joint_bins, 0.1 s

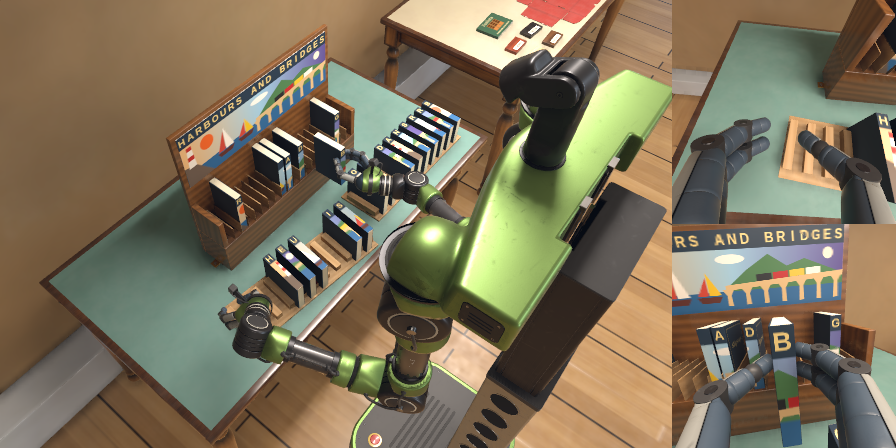R joints 16 -8 92 97 -51 -11, 618 -262 240, 99 -10 5, -10 -100 0, 18, tips 0 -18 145, 12 17 146, -12 17 146. L joints 23 -8 112 54 -84 53, 540 280 189, 71 0 -71, 0 -100 0, 30, tips 0 24 145, 12 -23 147, -12 -23 146. Torso joints 717. Base. Camera -96 658 1480, 37 -47 -80, -78 -63 0

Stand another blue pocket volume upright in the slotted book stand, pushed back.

129 129 124 134 125 119 6 128 128 128 128 128 128 128 128 128 128 128 128 128 128 128 60 128 128 128 128 128 128 128 128 128 128 128 128 128
